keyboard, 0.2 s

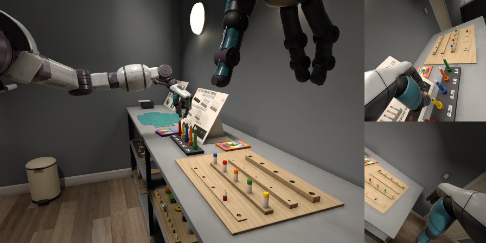R 115 10 314, 0 100 0, 93 0 37, 119, tips 21 -14 152, 30 130 154, 6 130 155. L 2 260 1245, 3 100 -1, -89 3 45, 0, tips 22 -43 152, 24 -70 154, 9 -55 79. Base. Camera 415, 0 23 97, 100 2 0

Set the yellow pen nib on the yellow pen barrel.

L> d1 f2
